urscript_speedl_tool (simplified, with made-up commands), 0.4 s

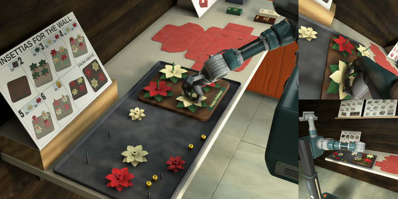R 157 919 1235, 1 100 1, -56 0 83, 6, tips 16 30 106, 18 59 108, 7 45 65, -10 42 58, -22 41 52. Base. Camera 955, 0 60 80, 100 1 0

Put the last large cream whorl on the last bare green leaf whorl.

speedl(in_tool([0.000, 0.002, -0.006, 0.00, 0.00, 0.01]), a=5)
rq_move(220)
set_thumb([-0.001, -0.013, 0.000])
set_index([-0.001, 0.015, 0.000])
set_middle([0.000, 0.000, 0.003])
set_ring([0.000, 0.000, 0.000])
set_little([0.000, 0.000, 0.000])
set_base([0.000, 0.000, 0.000])
